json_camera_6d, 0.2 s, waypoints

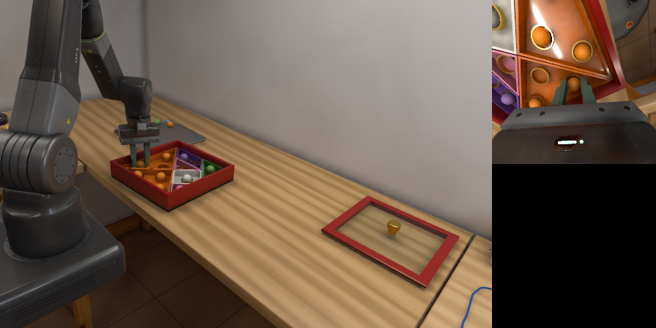R -324 -4 1087, -9 90 43, -90 12 -43, 26. Base. Camera 538, 9 -89 -44
{"arm": {"position": [-0.324, -0.004, 1.087], "rotation": [0.432, 0.427, -0.794, -0.897, 0.115, -0.427], "gripper": 0.026}, "base": [0.000, 0.000, 0.000]}

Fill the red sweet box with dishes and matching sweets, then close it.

{"arm": {"position": [-0.324, -0.002, 1.089], "rotation": [0.438, 0.432, -0.788, -0.894, 0.118, -0.432], "gripper": 0.031}, "base": [0.000, 0.000, 0.000]}
